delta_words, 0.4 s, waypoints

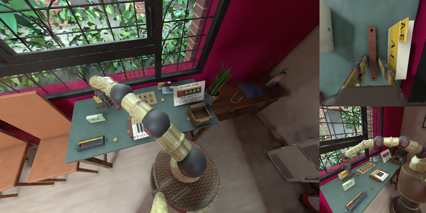R -474 876 603, 0 100 0, -35 0 94, 40. Base. Camera 905, 1 84 54, 100 -1 0

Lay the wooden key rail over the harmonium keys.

R right 0 tipaway 0 close 23 B500500500
